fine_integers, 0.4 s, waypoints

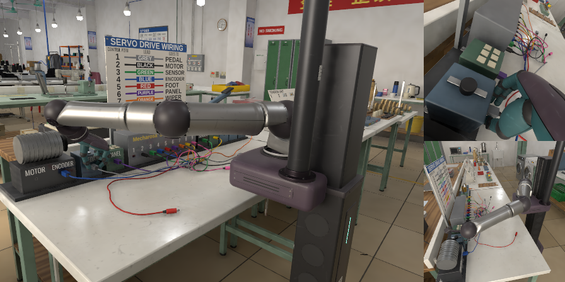R 581 344 61, 22 -3 -98, -6 -100 2, 21, tips 14 28 124, 23 63 125, 6 67 125, -10 42 57, -22 41 52. Base. Camera -340 811 403, 63 -74 -25, -75 -66 4
58137,34421,6081,30958,-849,3453,2146,1370,2833,12422,2337,6306,12476,640,6653,12496,-993,4184,5707,-2181,4093,5167,0,0,0

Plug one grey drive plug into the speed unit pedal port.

58029,34494,6881,30957,-828,3460,2582,1494,2742,12425,2380,6955,12526,636,6691,12497,-994,4024,6209,-2177,3939,5624,16,-1,0
